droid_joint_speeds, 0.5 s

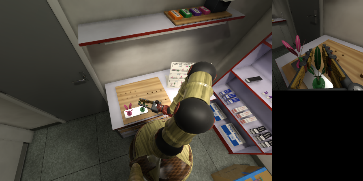R joints 49 16 70 104 92 72 -11, 397 -19 180, 71 64 -31, 67 -74 1, 29. Torso joints 380. Camera 39 164 1036, 49 -18 -85, -35 -94 0

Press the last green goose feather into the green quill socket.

[-0.03, -0.32, -0.19, 0.32, -0.03, 0.00, 0.20, 0.62, 0.000]
